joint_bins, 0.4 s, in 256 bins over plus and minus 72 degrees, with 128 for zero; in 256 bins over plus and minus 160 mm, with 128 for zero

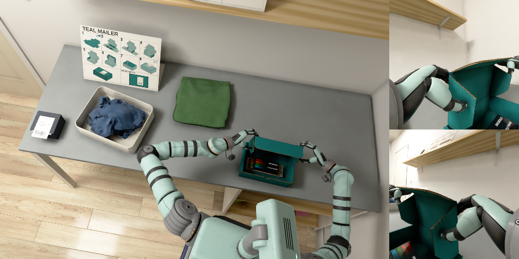R joints 35 37 -8 88 119 -63 3, 561 -148 187, -4 82 -57, 80 36 47, 49, tips 12 9 104, 18 70 105, 3 70 105. L joints 56 62 -63 114 -6 -19 133, 530 66 188, 20 -80 -57, -88 11 -47, 48, tips 12 -9 104, 18 -70 105, 3 -69 105. Torso joints 244. Base. Camera -120 177 1496, 42 11 -90, 36 -93 5

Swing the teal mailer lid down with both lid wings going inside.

112 117 138 132 135 127 101 154 129 128 128 128 128 128 128 128 128 96 114 149 129 94 134 121 152 129 128 129 128 128 128 128 128 128 128 128 128 128
